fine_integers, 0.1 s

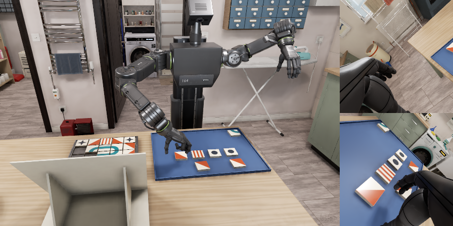R 586 -175 928, -1 -2 -100, -4 100 -2, 68, tips 13 -1 104, 20 79 106, 5 79 105, -9 34 55, -18 33 49. L 417 324 1187, 0 0 -100, -100 -1 0, 81, tips 13 10 103, 18 -89 104, 3 -90 105, -11 -90 102, -24 -88 86. Base. Camera 1355 -296 1475, -89 11 -44, 12 99 0
58558,-17541,92835,636,-31323,293,6751,1292,-108,10436,2028,7931,10555,525,7874,10537,-859,3403,5473,-1810,3308,4939,41721,32352,118698,-22309,22109,24,8060,1267,1035,10330,1774,-8905,10425,335,-8955,10525,-1055,-9011,10210,-2366,-8788,8574,0,0,0

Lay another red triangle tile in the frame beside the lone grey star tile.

60985,-10826,92254,742,-31355,45,6792,1298,-99,10439,2026,7950,10552,522,7893,10538,-859,3402,5581,-1724,3312,5008,41731,32399,118685,-22316,22121,8,8060,1266,1035,10330,1775,-8905,10425,335,-8954,10525,-1056,-9011,10210,-2367,-8788,8574,0,6,-1
